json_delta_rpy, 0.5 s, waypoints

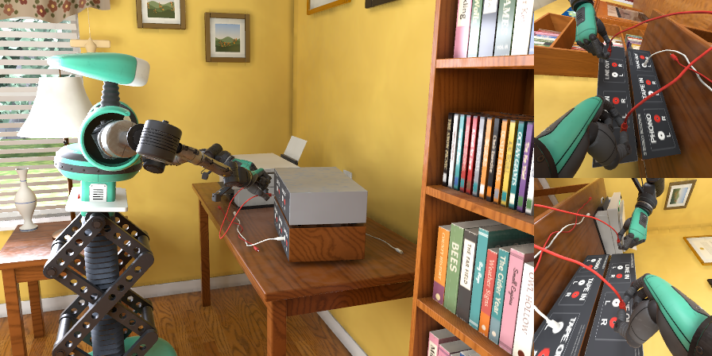R 543 -194 972, 77 0 -63, 21 94 25, 2, tips 18 34 107, 19 56 108, 7 45 63, -10 42 56, -22 41 51. L 566 40 948, 71 5 -70, -21 97 -15, 2, tips 17 -34 107, 19 -56 108, 6 -45 64, -10 -43 57, -22 -42 52. Base. Camera 47 -1669 1380, 30 93 -22, 95 -31 0

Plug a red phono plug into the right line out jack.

{"right": {"position": {"x": 16.2, "y": -13.7, "z": -5.0}, "rotation": {"roll": -2.9, "pitch": 0.2, "yaw": 0.7}, "grip": 0.00, "thumb": {"thumb_x": 0.4, "thumb_y": 8.5, "thumb_z": -4.6}, "index": {"index_x": 1.9, "index_y": -9.2, "index_z": -5.3}, "middle": {"middle_x": 0.0, "middle_y": -0.7, "middle_z": -0.3}, "ring": {"ring_x": 0.0, "ring_y": 1.0, "ring_z": -1.0}, "little": {"little_x": 0.6, "little_y": -0.5, "little_z": 0.3}}, "left": {"position": {"x": 0.4, "y": -4.3, "z": -3.3}, "rotation": {"roll": -0.5, "pitch": 0.2, "yaw": -0.2}, "grip": 0.00, "thumb": {"thumb_x": 0.3, "thumb_y": -4.8, "thumb_z": -2.0}, "index": {"index_x": 1.0, "index_y": 5.5, "index_z": -3.0}, "middle": {"middle_x": 0.0, "middle_y": 0.2, "middle_z": -0.3}, "ring": {"ring_x": -0.1, "ring_y": 0.0, "ring_z": 0.0}, "little": {"little_x": 0.7, "little_y": 0.2, "little_z": -0.7}}}
